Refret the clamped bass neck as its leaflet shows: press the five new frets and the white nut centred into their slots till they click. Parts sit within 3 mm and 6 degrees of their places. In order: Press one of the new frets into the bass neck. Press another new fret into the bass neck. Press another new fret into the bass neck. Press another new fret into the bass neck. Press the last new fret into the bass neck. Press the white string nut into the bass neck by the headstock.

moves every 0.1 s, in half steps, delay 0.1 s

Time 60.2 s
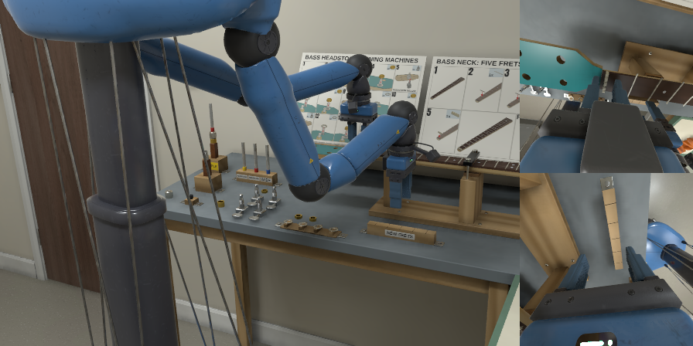C519 R585656641500600500450500413068e522622597 L565634693500600500587500450026e489581670

L498494501
L498492501
L500488500
L499482496
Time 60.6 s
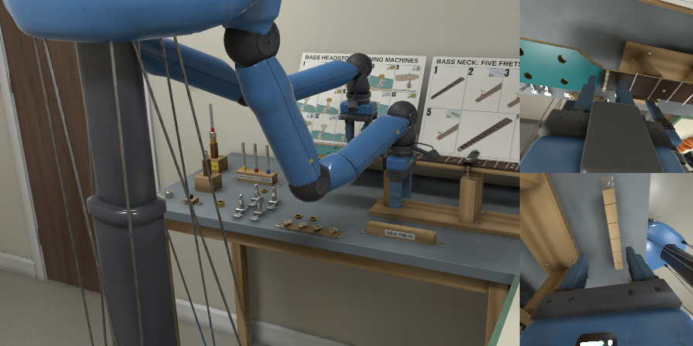C519 R585656641500600500450500413068e522622597 L565633693500600500587500450040e489581670

L490482480
L479488462
L470498446
L466508437
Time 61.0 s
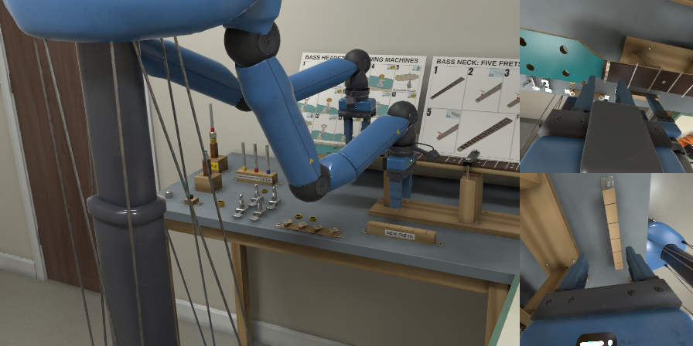C519 R585657641500600500450500413068e522622597 L564630690500600500587500450040e487585667

L466518437
L470524446
L478522458
L484516471
